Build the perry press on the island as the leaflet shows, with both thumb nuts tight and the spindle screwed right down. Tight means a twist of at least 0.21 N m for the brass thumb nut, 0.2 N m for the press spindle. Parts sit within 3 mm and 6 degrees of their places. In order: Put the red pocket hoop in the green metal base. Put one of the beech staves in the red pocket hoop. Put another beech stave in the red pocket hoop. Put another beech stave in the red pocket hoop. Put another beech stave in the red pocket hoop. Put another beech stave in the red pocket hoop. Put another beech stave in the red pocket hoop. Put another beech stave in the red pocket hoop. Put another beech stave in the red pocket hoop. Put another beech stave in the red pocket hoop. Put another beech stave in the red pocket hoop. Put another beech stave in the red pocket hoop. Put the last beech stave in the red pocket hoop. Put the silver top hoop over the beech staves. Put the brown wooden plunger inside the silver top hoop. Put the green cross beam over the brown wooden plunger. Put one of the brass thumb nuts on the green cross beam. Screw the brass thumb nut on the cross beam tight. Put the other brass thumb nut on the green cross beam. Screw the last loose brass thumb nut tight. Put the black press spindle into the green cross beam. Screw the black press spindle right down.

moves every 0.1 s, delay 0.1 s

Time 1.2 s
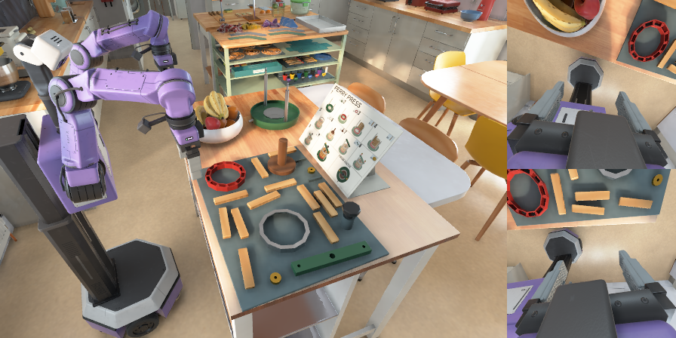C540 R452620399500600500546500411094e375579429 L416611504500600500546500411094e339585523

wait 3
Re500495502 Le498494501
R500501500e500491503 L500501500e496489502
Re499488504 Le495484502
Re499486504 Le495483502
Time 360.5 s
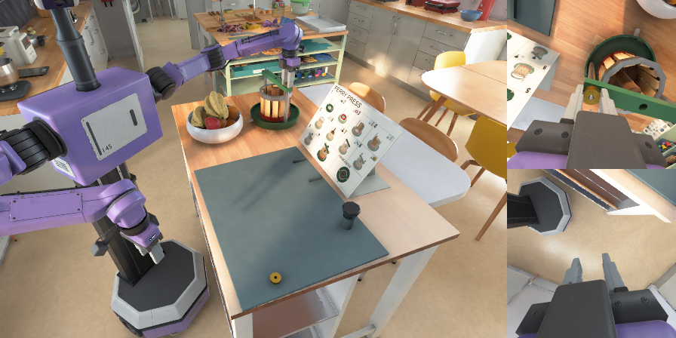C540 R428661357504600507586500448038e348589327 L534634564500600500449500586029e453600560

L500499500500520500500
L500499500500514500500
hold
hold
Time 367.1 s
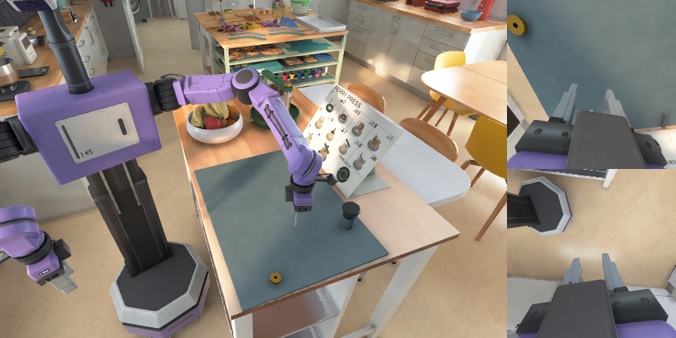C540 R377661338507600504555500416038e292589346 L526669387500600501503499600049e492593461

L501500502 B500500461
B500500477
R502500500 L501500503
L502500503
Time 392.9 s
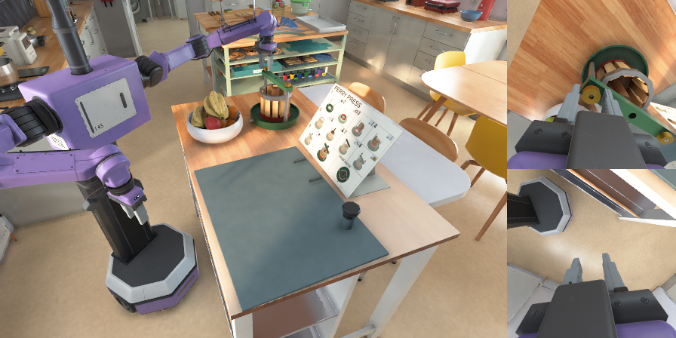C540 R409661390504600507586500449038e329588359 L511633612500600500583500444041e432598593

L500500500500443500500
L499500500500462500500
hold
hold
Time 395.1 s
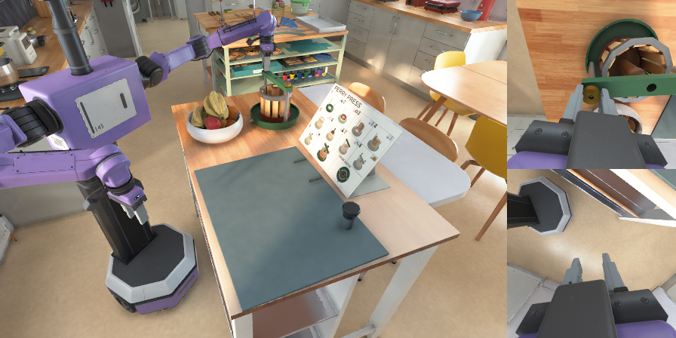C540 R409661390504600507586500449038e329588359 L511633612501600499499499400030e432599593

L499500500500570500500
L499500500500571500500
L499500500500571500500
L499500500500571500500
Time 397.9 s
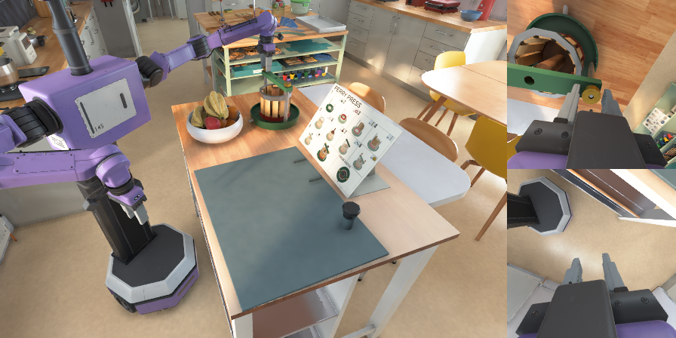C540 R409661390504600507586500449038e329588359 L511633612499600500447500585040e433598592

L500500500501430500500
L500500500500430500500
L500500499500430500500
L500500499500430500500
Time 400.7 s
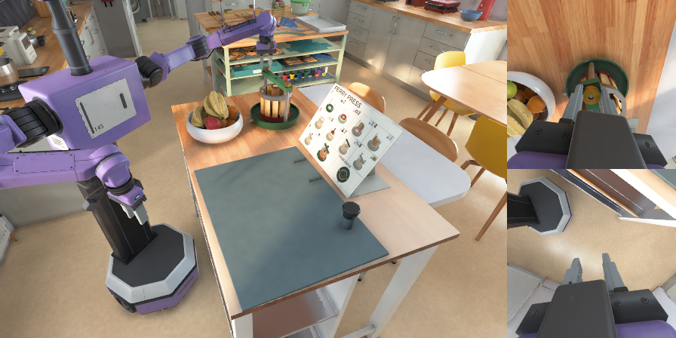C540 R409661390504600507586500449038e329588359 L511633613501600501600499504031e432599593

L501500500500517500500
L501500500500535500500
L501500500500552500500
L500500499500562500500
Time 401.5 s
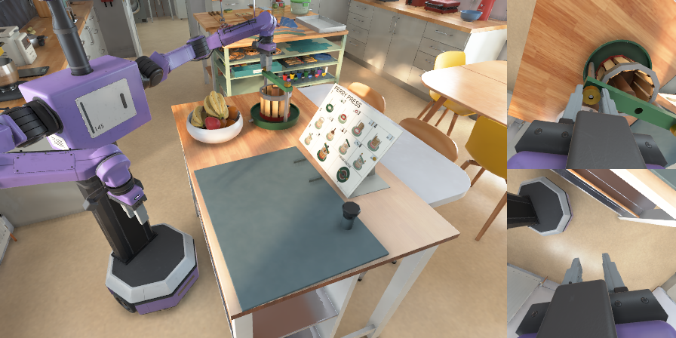C540 R409661390504600507586500449038e329588359 L512633613501600500557499418031e432599593

L500500500500570500500
L500500500500571500500
L500500500500571500500
L500500500500570500500
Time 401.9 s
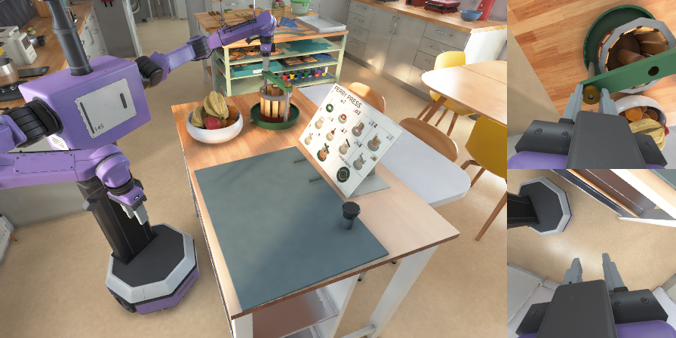C540 R409661390504600507586500449038e329588359 L512633612501600499479499402031e432599592

L500500500500570500500
L500500500500570500500
L500500500500571500500
L500500500500570500500
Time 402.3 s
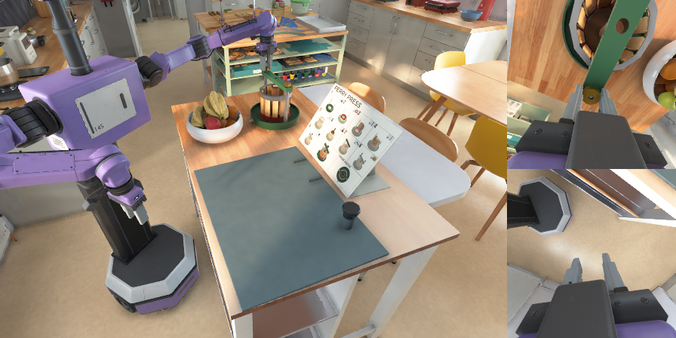C540 R409661389504600507586500449038e329588359 L511634612500600499409499458031e433599592

L500500500500570500500
L500500501500570500500
L500500501500571500500
L500500501500571500500
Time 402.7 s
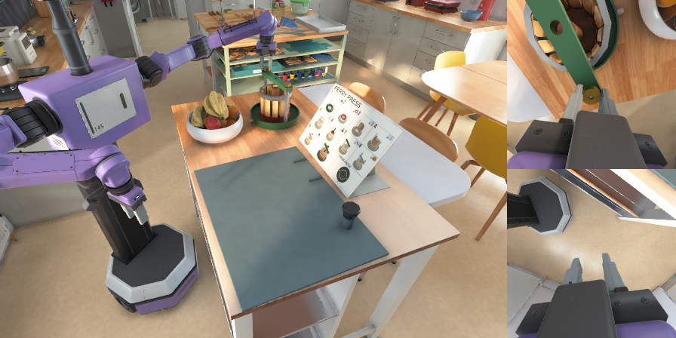C540 R409661389504600507586500449038e329588359 L511634612499600499404499527031e433599592

L501500501500570500500
L501500501500570500500
L501500501500570500500
L501500501500569500500
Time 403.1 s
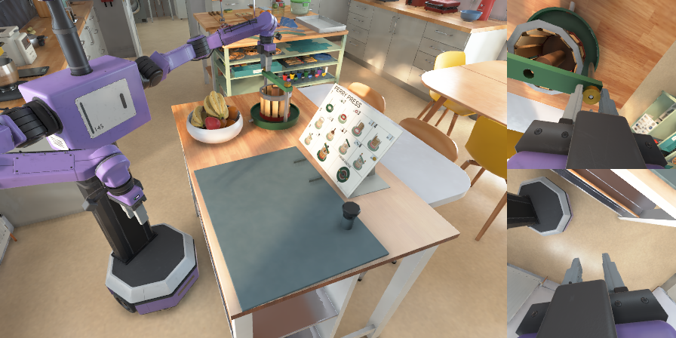C540 R409661389504600507586500449038e329588359 L511634612499600500454499589031e433599592

L501500500500565500500
L501500500500556500500
L501500500500538499500
hold
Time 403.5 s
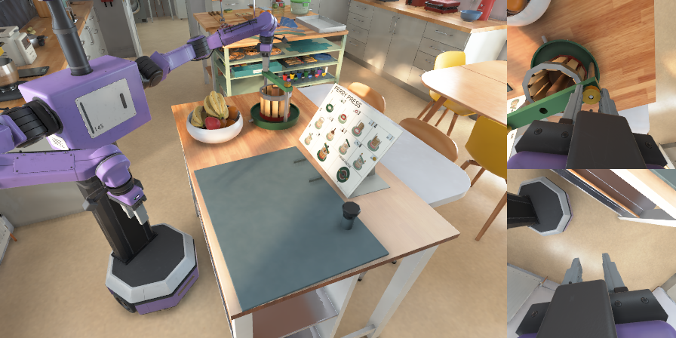C540 R409661390504600507586500449038e329588359 L511634612499600501525499597031e433599592

L501500500500507500500
hold
hold
hold
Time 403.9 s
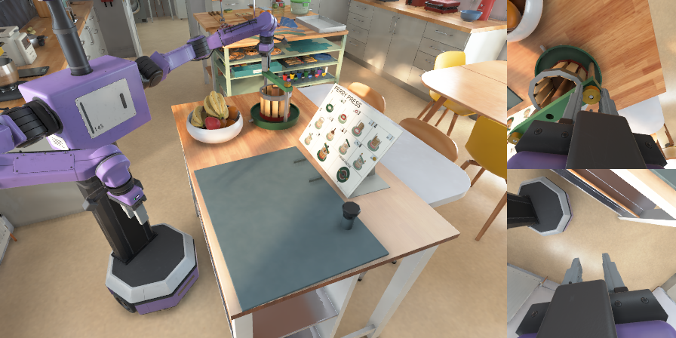C540 R409661390504600507586500449038e329588359 L511634612499600501535499594031e433599592

L501500500500482499515
L501500500500464499510
L500500500500446500500
L499500500500437500500
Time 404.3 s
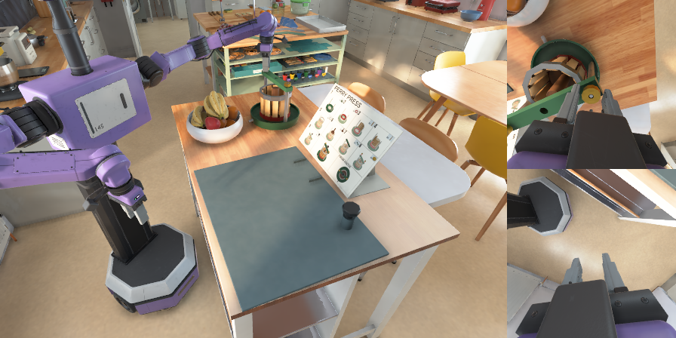C540 R409661390504600507586500449038e329588359 L512634612500600501512499599041e433599592

L499500500500433500500
L499500500500431500500
L500500500500430500500
L500500500500430500500
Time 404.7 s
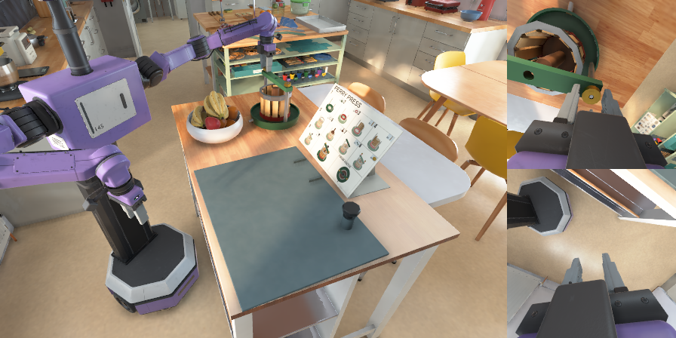C540 R409661390504600507586500449038e329588359 L511634612499600500440500580041e433599592

L500500500500430500500
L500499500500430500500
L500499500500429500500
L500499500500429500500
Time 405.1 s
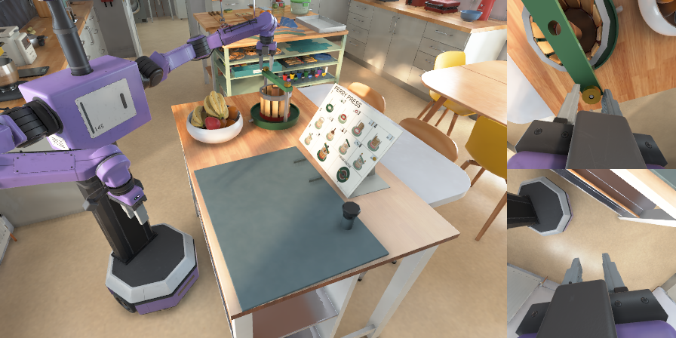C540 R409661390504600507586500449038e329588359 L511634613500600499401500510041e433598592

L500500499500430500500
L500500499500430500500
L500500500500430500500
L500500500500430500500
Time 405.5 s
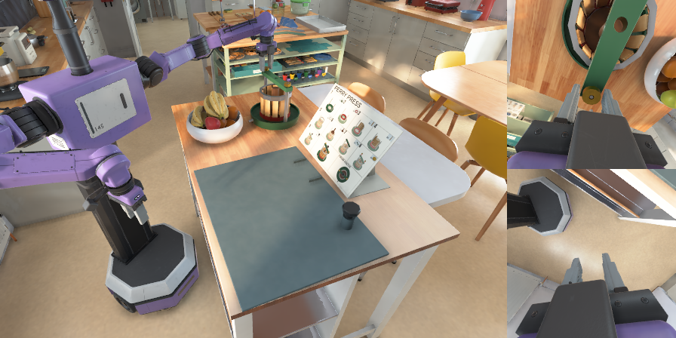C540 R409661390504600507586500449038e329588359 L512634612500600499425500434041e432598592

L500500500500430500500
L500500500500430500500
L499500500500430500500
L499499500499430500500e500504501
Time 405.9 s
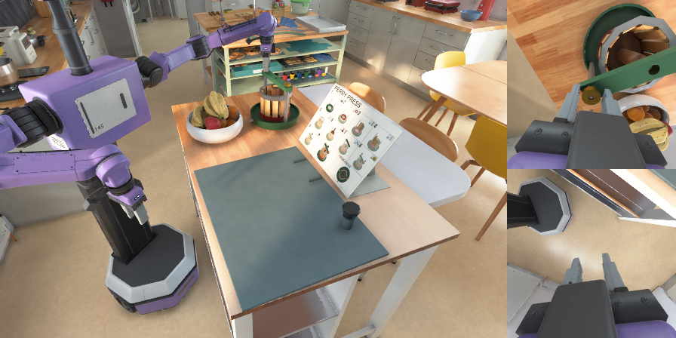C540 R409661390504600507586500449038e329588359 L512634612501600500496500400041e432598592

L499500500499430500500
L500500500500430500500
L500500500500429500500
L500500500500430500500
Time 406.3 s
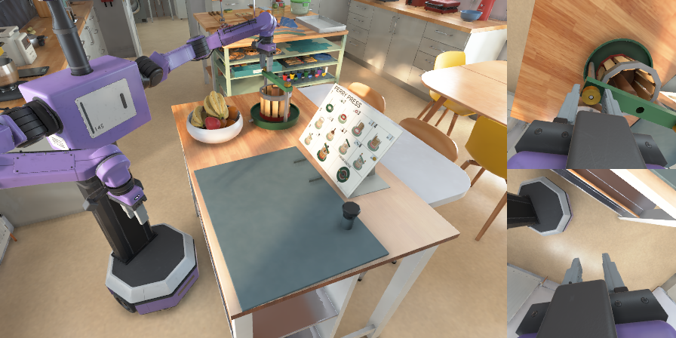C540 R409661390504600507586500449038e329588359 L512634613501600500577500436041e432599593

L500500500500435500500
L500500500500444500500
L500499500500463500500
L500500500500481500500
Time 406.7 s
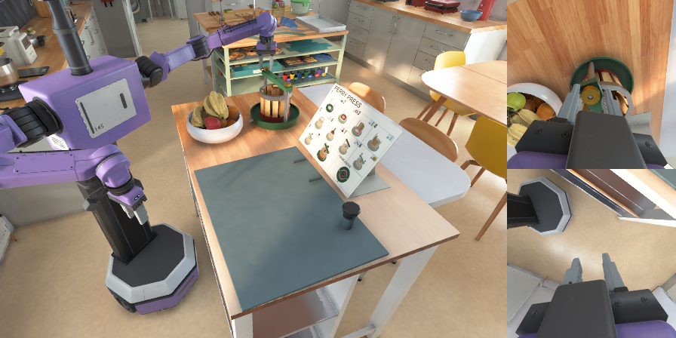C540 R409661390504600507586500449038e329588359 L512634613500600501600500493041e432599593

hold
hold
hold
L499499500500500500460
hold
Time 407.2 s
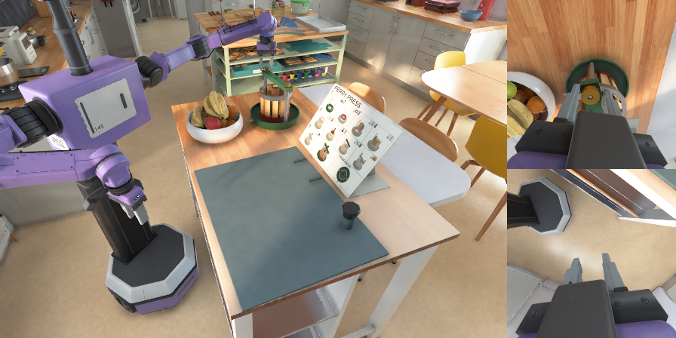C540 R409661390504600507586500449038e329588359 L512634613500600501600500504041e432598592

hold
hold
L501499499500503500500
L501499499500517500500
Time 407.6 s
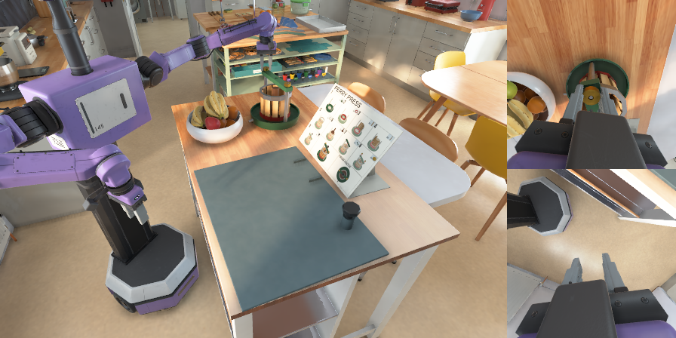C540 R409661390504600507586500449038e329588359 L511634613500600501600500504030e432599593

L501500499500534500500
L501500499500552500500
L500500499500562500500
L500500499500568500500
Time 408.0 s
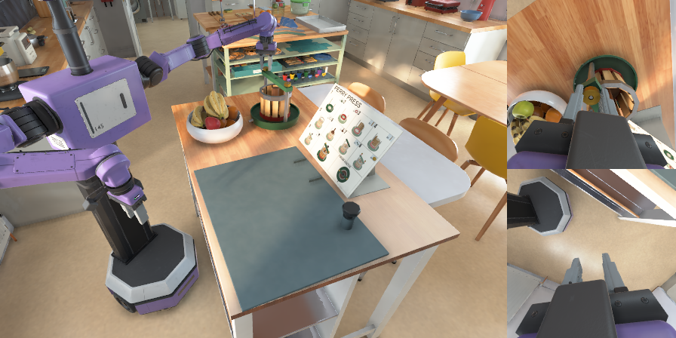C540 R409661390504600507586500449038e329588359 L511634613500600500593500464030e432599593

L500500499499570500500
L500500499499570500500
L500500499499570500500
L500500499500570500500
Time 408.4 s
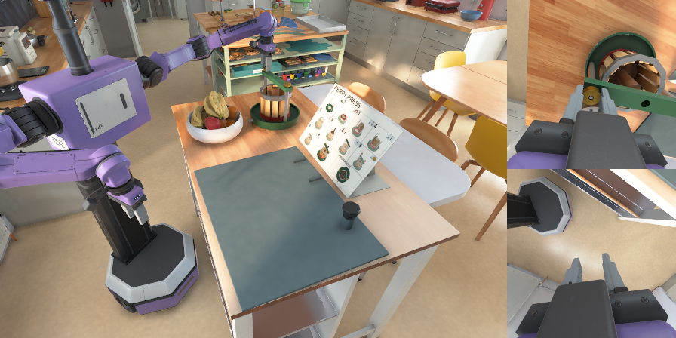C540 R409661390504600507586500449038e329588359 L512634613501600500539500408030e432599592

L499500499500571500500
L499500500500571500500
L499500500500570500500
L499500500500570500500
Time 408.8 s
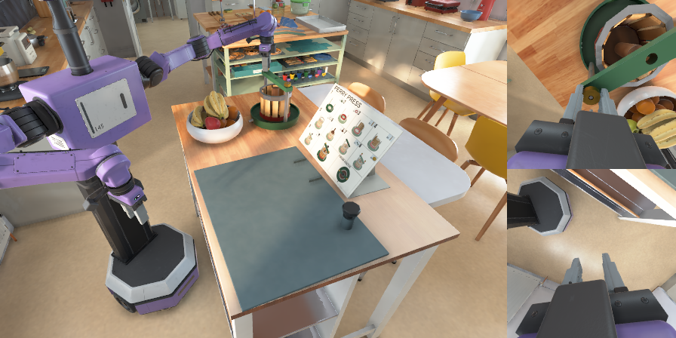C540 R409661390504600507586500449038e329588359 L512634612500600499459500409030e432599592

L500500500500570500500
L500500500500570500500
L500500501500570500500
L500500501500570500500
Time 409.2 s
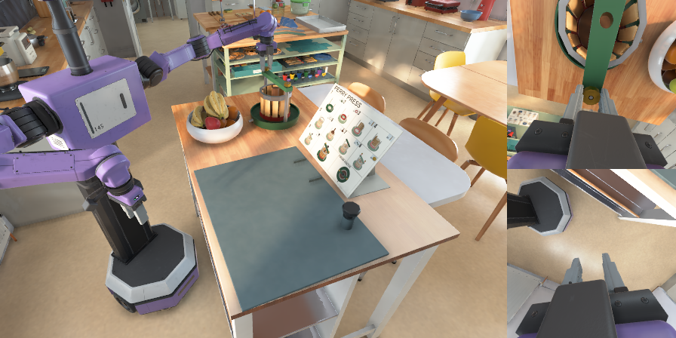C540 R409661389504600507586500449038e329588359 L511634612500600499406500467030e433599592

L500500501500571500500
L500500501500571500500
L500500500500571500500
L500500500500570500500
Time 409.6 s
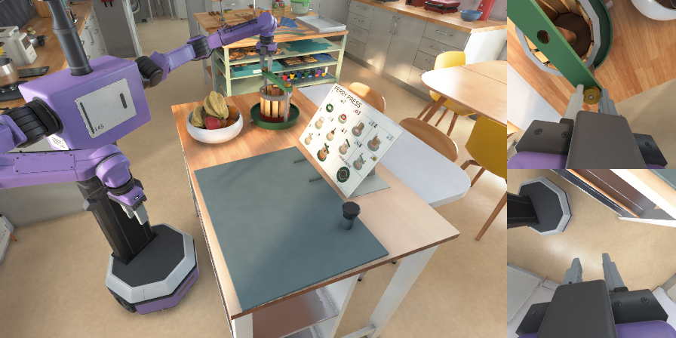C540 R409661390504600507586500449038e329588359 L511634612499600500411500547029e433599592

L500500500500570500500
L500500500500570500500
L500500500500569500500
L500500500500565500500
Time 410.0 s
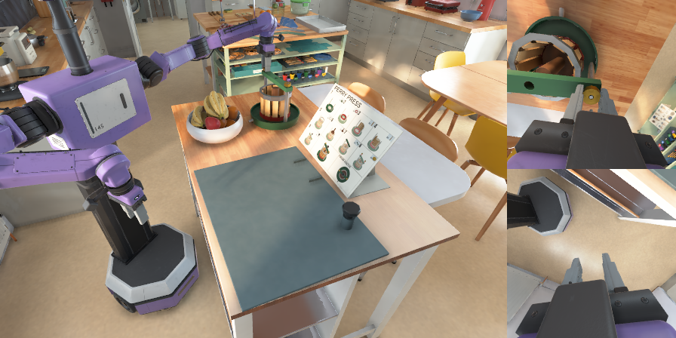C540 R409661390504600507586500449038e329588359 L511634612499600500473499596029e433599592

L500500500500556500500
L500500500500538500500
L500500500500520500500
hold
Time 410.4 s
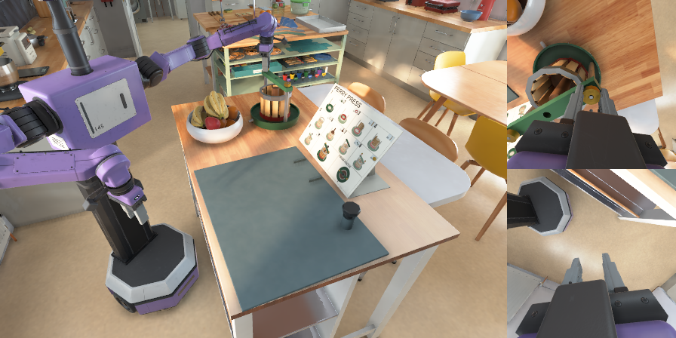C540 R409661390504600507586500449038e329588359 L511634612500600501532499595029e432599592

hold
hold
L501500500500483500515
L501500500500465500512
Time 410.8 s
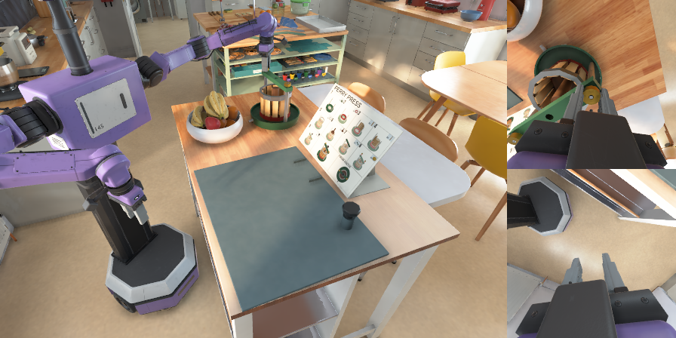C540 R409661390504600507586500449038e329588359 L511634612500600501535499594031e432599592

L500500500500447500500
L499499500500437500500
L499499500500432500500
L500499500500430500500
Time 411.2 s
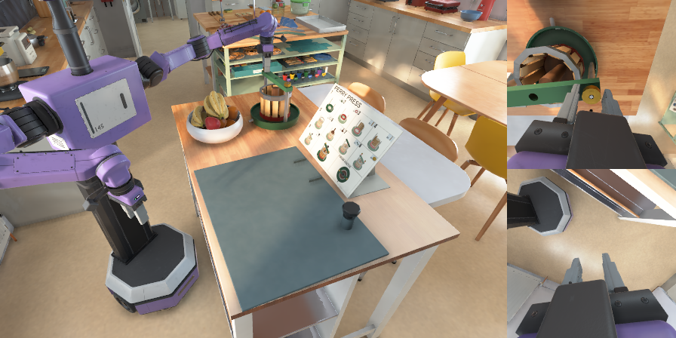C540 R409661390504600507586500449038e329588359 L511634612499600500476500597041e433599592

L500500500500430500500
L500500500500430500500
L500500500500430500500
L500499499500430500500
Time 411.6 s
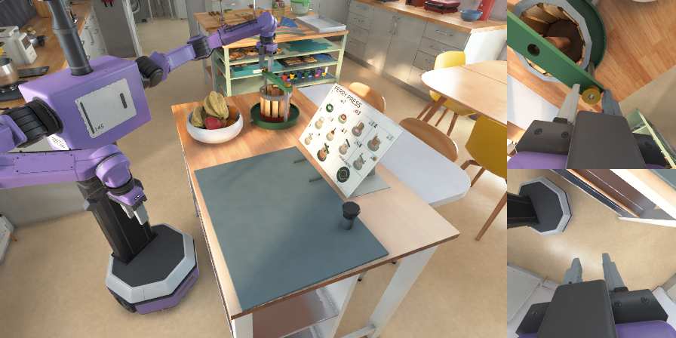C540 R409661390504600507586500449038e329588359 L511634613499600500413500549041e433598592

L500499499500430500500
L500499499500431500500
L500500500500430501500
L500500500500430501500
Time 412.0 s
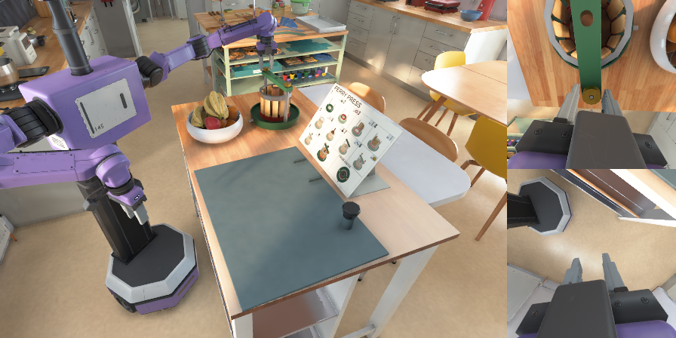C540 R409661390504600507586500449038e329588359 L512634612500600499404500471041e432598592

L500500500500430501500
L499500500500430500500e499505502
L499499500500430500500
L499500500500430500500
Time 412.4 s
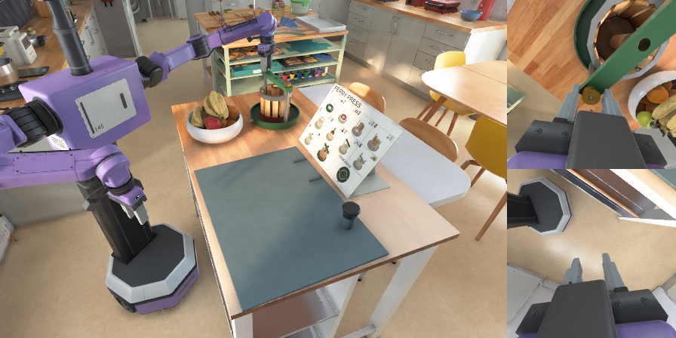C540 R409661390504600507586500449038e329588359 L512634612500600499456499410041e433598592

L500499500500430500500
L500500500500430500500
L500500500500430500500
L500500500500430500500
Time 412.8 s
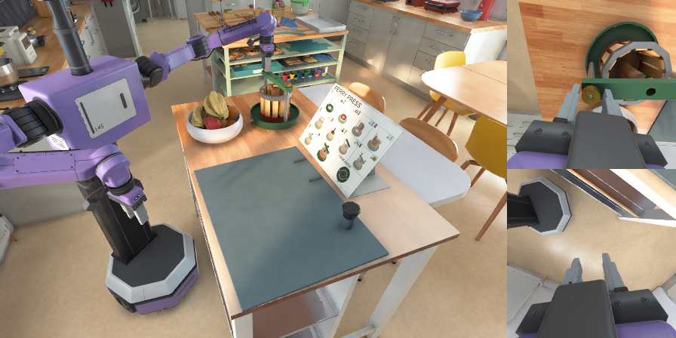C540 R409661390504600507586500449038e329588359 L512634612501600499535499406041e432599593

L500500500500430500500
L500499500500430500500
L500499500500430500500e501503500
L500499500500431500500
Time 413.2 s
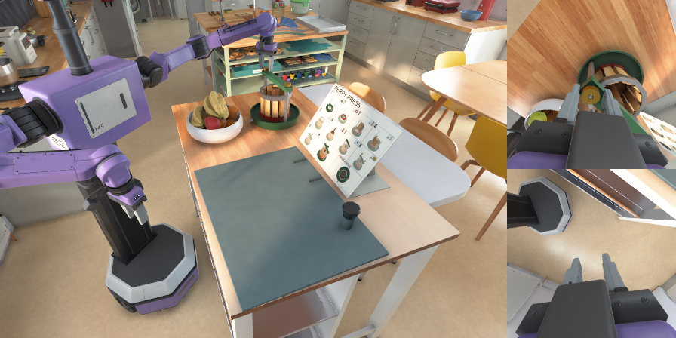C540 R409661390504600507586500449038e329588359 L512634612501600500592499461041e432598593

L499500501500436500500
L499500500500444500500
L500500500500462500500
hold
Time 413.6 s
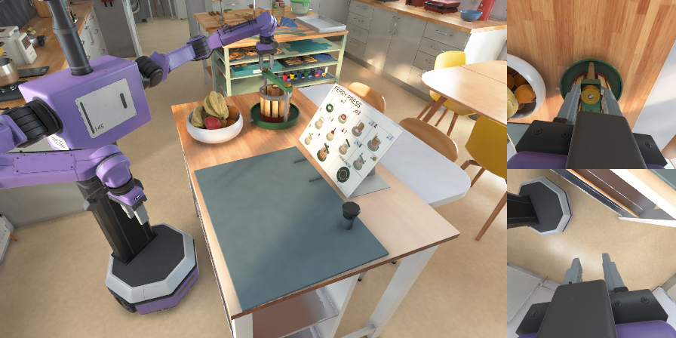C540 R409661390504600507586500449038e329588359 L512634613500600501595499532041e432599593

L500500500
hold
hold
L500500500500500500460
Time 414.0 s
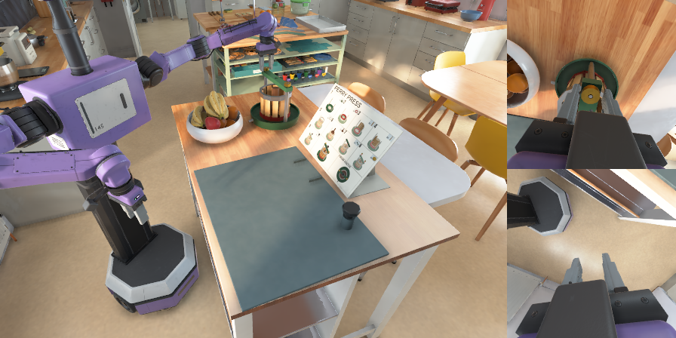C540 R409661390504600507586500449038e329588359 L512634612500600501591500542041e432599592

hold
hold
hold
L500500500500503500500
L500500500500517500500
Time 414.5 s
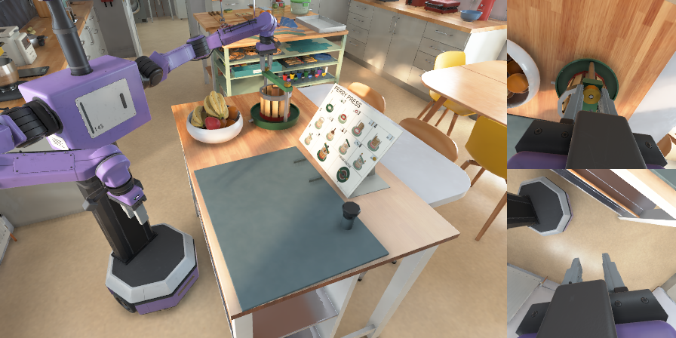C540 R409661390504600507586500449038e329588359 L511634612500600501591500542029e432599592

L500500500500535500500
L501500500500552500500
L501500500500563500500
L501500500500568500500
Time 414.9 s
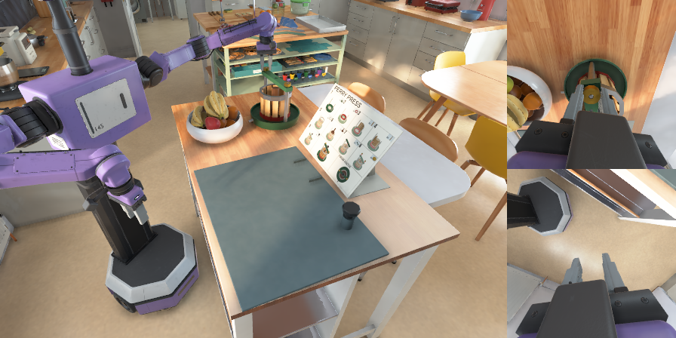C540 R409661390504600507586500449038e329588359 L511634612500600501600500502029e432599593

L501500500500570500500
L500500500500570500500
L500500500500570500500
L500500500500570500500
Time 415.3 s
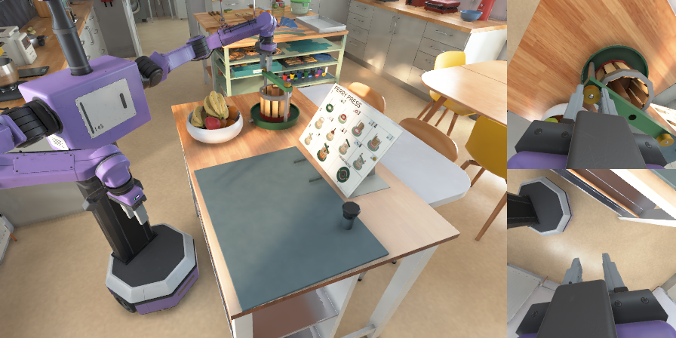C540 R409661390504600507586500449038e329588359 L511634612501600500571500429029e432599593

L500500500500571500500
L500500500500571500500
L500500500500571500500
L500500500500570500500
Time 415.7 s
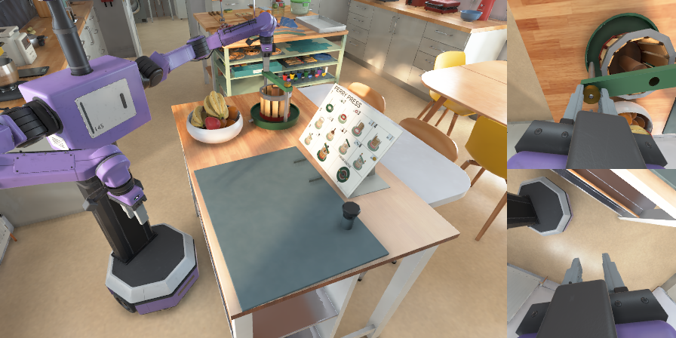C540 R409661390504600507586500449038e329588359 L511634612501600500496500400029e432599593

L500500500500570500500
L500500500500570501500
L500500500500570501500
L500500500500565501500
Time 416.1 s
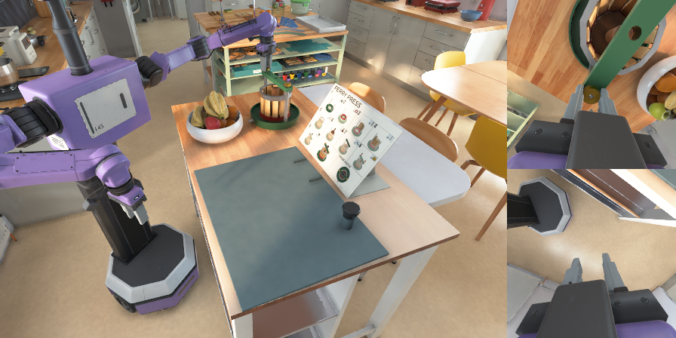C540 R409661390504600507586500449038e329588359 L511634612500600499425500434029e432599592

L500500500500558500500
L500500500500544500500
L500500500500532501500
L500500500500525501500
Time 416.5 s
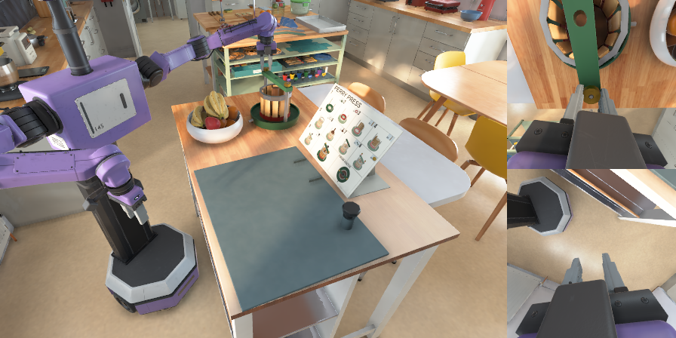C540 R409661390504600507586500449038e329588359 L511634612500600500400500492029e433599592

L500500500500523500500
L500500500500524500500
L500500500500524500500
L500500500500525500500
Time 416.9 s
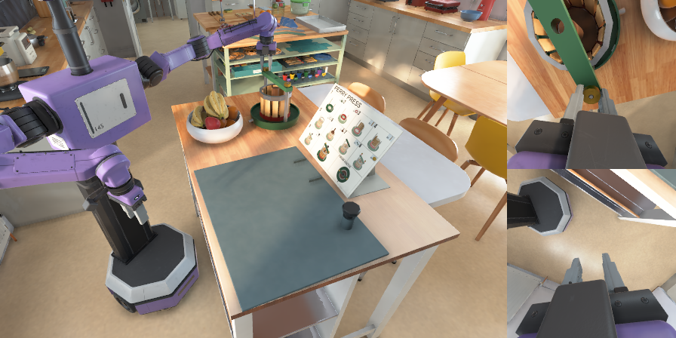C540 R409661390504600507586500449038e329588359 L511634612500600500402500519029e433599592

L500500500500525500500
L500500500500525500500
L500500500500525500500
L500500500500524500500
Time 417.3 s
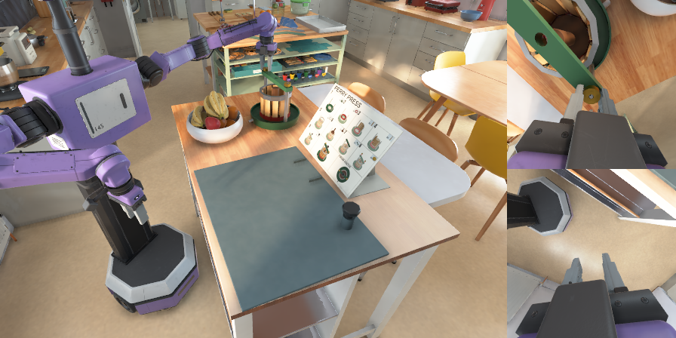C540 R409661390504600507586500449038e329588359 L511634612500600500411500545029e433599592

L500500500500522500500
L500500500500515500500
hold
hold
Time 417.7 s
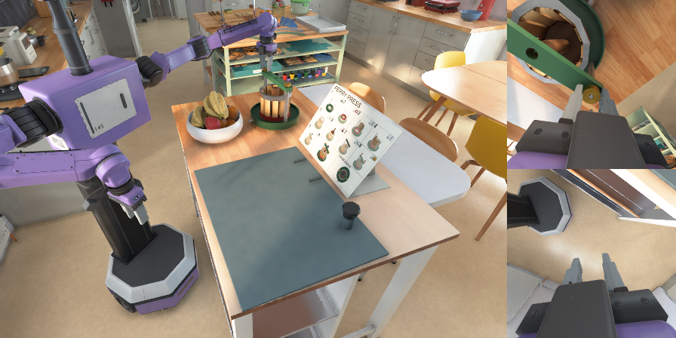C540 R409661390504600507586500449038e329588359 L511634613500600500422500563031e433599592

hold
hold
L500500499500504500500
L500500499500507500500
L500500500500509500500
